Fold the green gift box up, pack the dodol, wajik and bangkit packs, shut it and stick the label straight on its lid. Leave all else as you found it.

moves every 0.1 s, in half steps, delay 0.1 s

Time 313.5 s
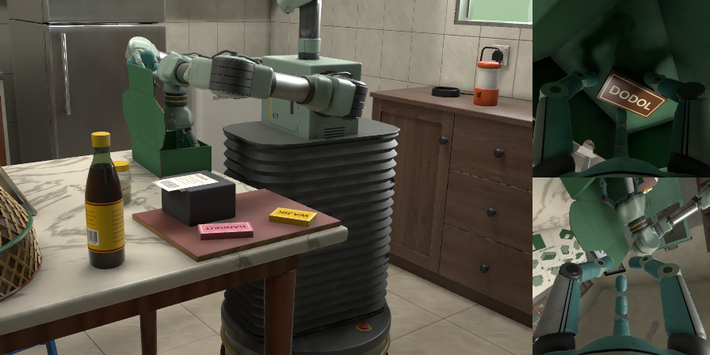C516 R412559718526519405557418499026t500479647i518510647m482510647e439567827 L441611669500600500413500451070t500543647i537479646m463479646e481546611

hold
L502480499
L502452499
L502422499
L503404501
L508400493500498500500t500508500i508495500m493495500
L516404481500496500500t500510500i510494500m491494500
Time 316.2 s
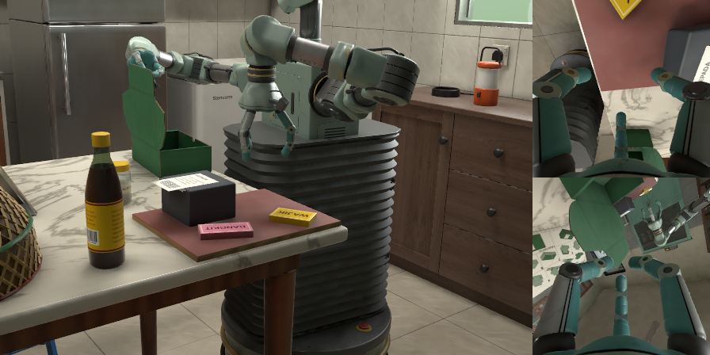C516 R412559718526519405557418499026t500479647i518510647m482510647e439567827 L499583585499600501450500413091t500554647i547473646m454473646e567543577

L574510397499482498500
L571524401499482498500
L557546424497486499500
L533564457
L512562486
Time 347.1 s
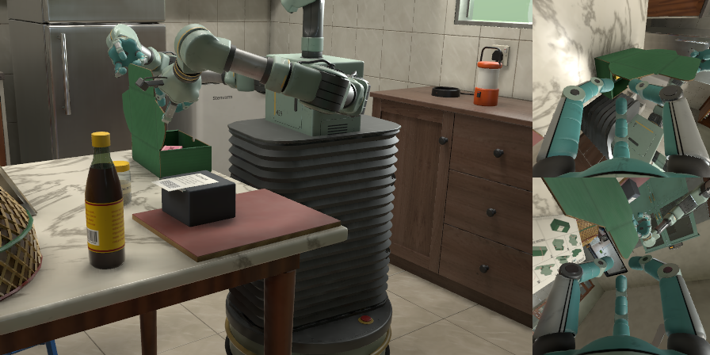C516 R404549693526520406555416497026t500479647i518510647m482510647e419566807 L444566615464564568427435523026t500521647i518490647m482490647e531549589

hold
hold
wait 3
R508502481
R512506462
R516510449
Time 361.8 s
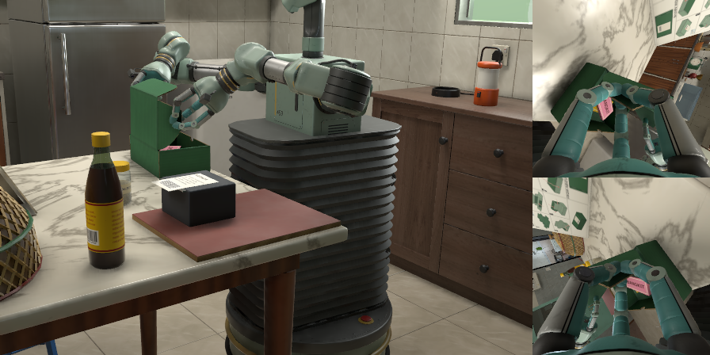C516 R412578695465563430568568527000t500493646i506502645m492504646e417565802 L445578638422563504442432455000t500507645i506497646m492495646e542549587

R539502467495542503500i482491487m520489486 L491502547501458506500i482510487m521512486
R534500463493542504500e481450395 L486502546499458510500
R532500460492542507500e490412394 L482502544499458510500
R526500459492538507500e512366400 L478500541497462511500e391442570
R521500464493532509500e531342412 L478500534496468509500m526512483e410434572
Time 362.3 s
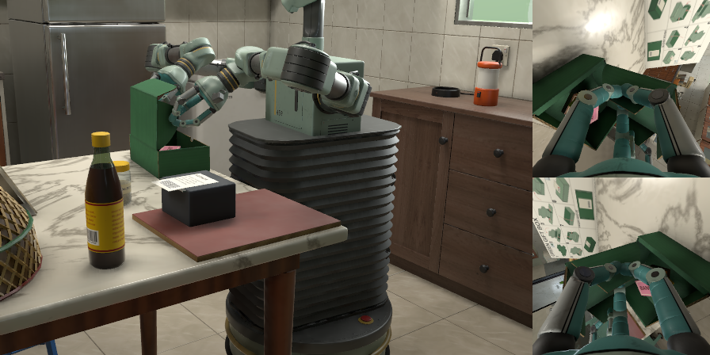C516 R418579689442558443571570499001t500493646i503504644m486504648e413554782 L443579647422558478465430438001t500507646i503497645m487496649e521539595

R510496485498512504500m527489483e529388466 L490496518496488505500e463458539
R501494506503490501500 L506494499499510498500e521496492
R493492523507470496500 L515492482500530493500
R488492531509460495500 L520492474501540490500
R484492531509456495500 L519492470501544490500
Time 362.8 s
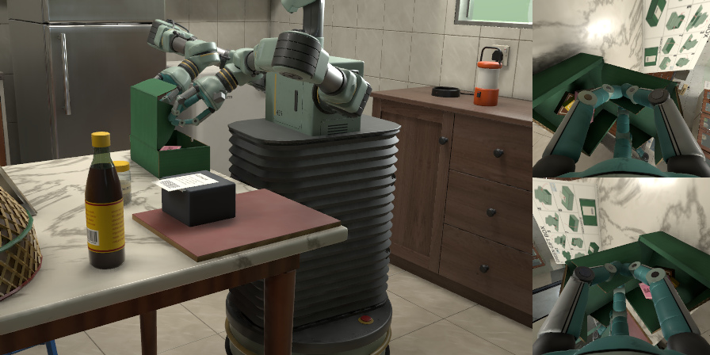C516 R418578689440558444570571498001t500493645i503504644m487504648e417535779 L443578647422558476467429438001t500507645i503496645m487496649e517532600

R480492528509456495500 L515494467501544490500
R479494524507460496500 L512494469500540493500
R481496519505466497500t500514492i484490488m523489485 L508496474500534493500m524511484
R485496514503474498500t500508494i490494492m516493489 L505496481500524496500t500492494i489506491m517507488
R489496509502482499500t500495499i503502499m503500496 L503496486501516497500t500504499i503498498m503499495
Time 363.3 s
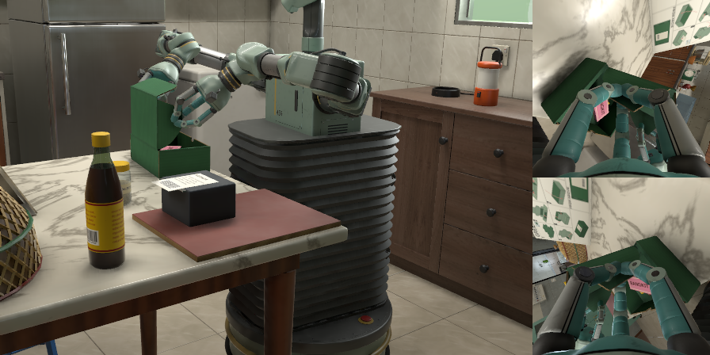C516 R414578694461563433570568523000t500493645i505503645m490504647e419544801 L445578641422563500445432451000t500507646i505498645m490496648e537543589

R491496508500486500500t500485501i514508502m492506500 L503496489500514500500t500514501i513492501m492493499
R492496507500488500500t500485502i515509503m490508501 L502498487500514500500t500515502i515491502m490492500
R491498508500488500500t500485502i513508503m489508501 L502498487500512500500t500515502i513492503m489492501
R491498505500490500500t500494501i506504501m494504501 L501498490500510500500t500507501m494496501
Rt500499500i502501500m498501500 Lt500501500m498499500
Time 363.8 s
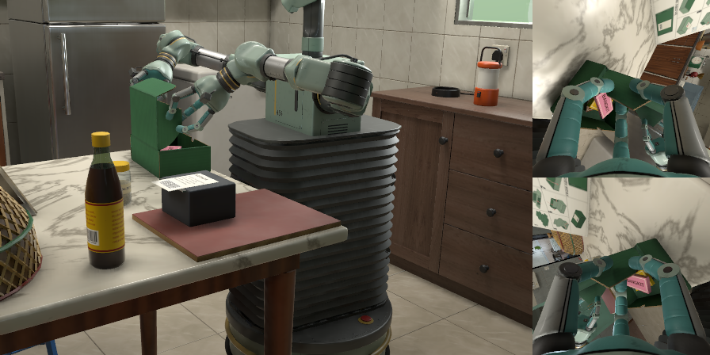C516 R412578696469563429567568531029t500476647i519511647m480511647e421547806 L446578638423563508440433457029t500524647i519489646m481488646e543546587

Li501500500
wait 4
L502498503
hold
hold
L501498502
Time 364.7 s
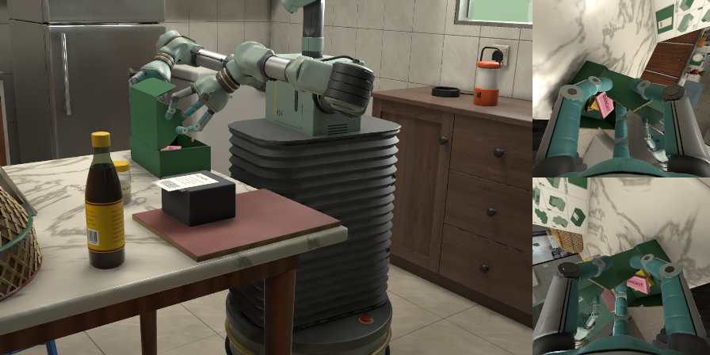C516 R412578696470563429566567532030t500477647i520511647m479512647e421548807 L445578638423563510439433458031t500523647i520489646m480488646e544547587

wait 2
R513476525500498500500t500498500i502501500m499501500e513488522 L527476498500502500500t500502500i501499500m499500500
R521456546501498497500t500496500i504502500m497502500e525480541 L550456494501502497500t500505500i504497500m496498500
R524440556506494487500t500488500i511506500m490506500 L562440491507506489500t500513500i511493500m489494500
R522442545513488476500t500481500i517510500m483510500 L551442492516512476500t500520500i517490500m483490500
R515450526517482466500t500475500i522513500m478513500 L534450494521518469500t500524500i522487500m478487500e513474506
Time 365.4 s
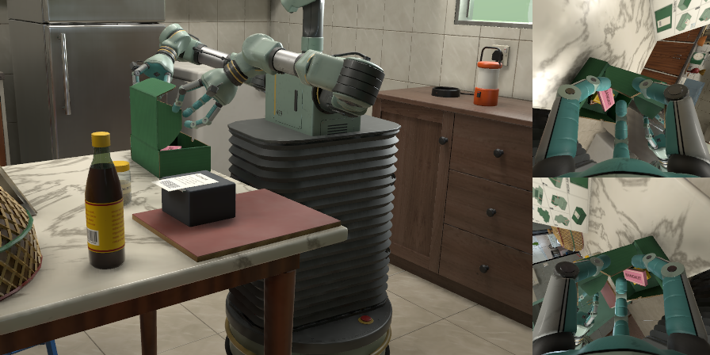C516 R414572702473565429567566534039t500472647i524513647m477514647e425545813 L452572637425565511437434459040t500528647i524486646m476486646e550544587

R510458513518480464500 L519460496523520465500e491474508
R509466507518480464500 L513466499523520465500m490494500e479476508
R510468505518482464500 L512468500524520467500
R511470503518482464500 L510468501523520468500
R511470503518482464500 L510470501523520468500
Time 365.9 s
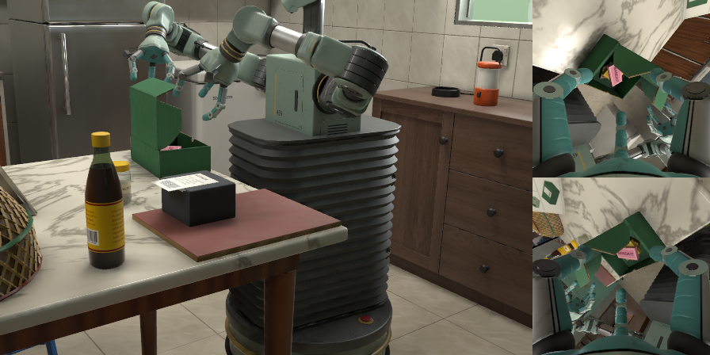C516 R417564706502577437576540551088t500448647i545526647m455526647e425540810 L458564637446578533418460460088t500552647i545474647m455474647e550539588

R508470502518480464500 L510472501522520466500
R508472502518482464500 L509472499522520466500
R508472502518482464500 L507472500522520466500
R508472502519482465500 L507472500521518469500
R508474502515482467500 L508474502520516472500
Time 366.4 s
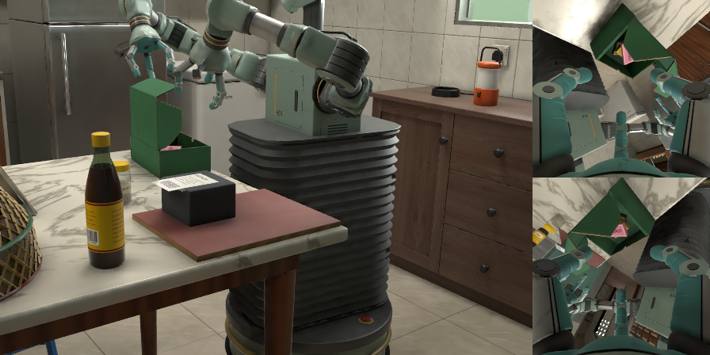C516 R420558707533580450575510566089t500448647i545526647m455526647e421535799 L460558637474581553405490469089t500552647i545474646m455474647e540535591

R507478500512486474500 L507478500516514476500
R507486500507492484500 L505486501510510485500
hold
hold
R503498501500500500500 L503496501500500500500
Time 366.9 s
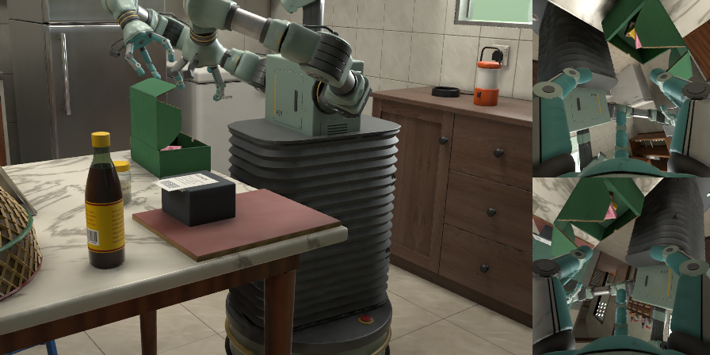C516 R421554707551577461568491573089t500448647i545526647m455526647e420533790 L461554637493577564403509479089t500552647i545474646m455474647e532533594

L501498502
B501500500
R501498502 B508498501
B519495502
B527492503
